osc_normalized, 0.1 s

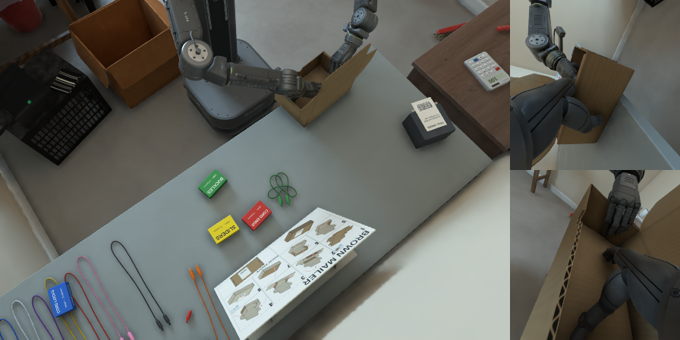R 549 -13 779, 2 2 -100, 27 96 3, 81, tips 12 -31 89, 17 110 89, 3 109 92, -11 111 88, -26 105 70. L 553 129 806, 41 -17 -89, 10 98 -14, 6, tips 10 -31 103, 17 -49 105, 4 -50 104, -11 -48 102, -23 -48 92. Base. Camera 981 -598 1939, -26 21 -94, 60 80 1

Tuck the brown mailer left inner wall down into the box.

[0.000, 0.000, 0.000, 0.000, 0.000, 0.000, -1.00, 0.000, 0.000, 0.000, 0.000, 0.000, 0.000, 0.000, 0.000, 0.000, 0.000, 0.000, 0.000, 0.000, 0.000, 0.000, -0.003, 0.000, -0.003, 0.000, 0.000, 0.000, 1.00, 0.006, 0.004, 0.008, 0.001, -0.008, 0.006, 0.000, 0.000, 0.000, 0.000, 0.000, 0.000, 0.000, 0.000, 0.000, 0.000, 0.000, 0.000]
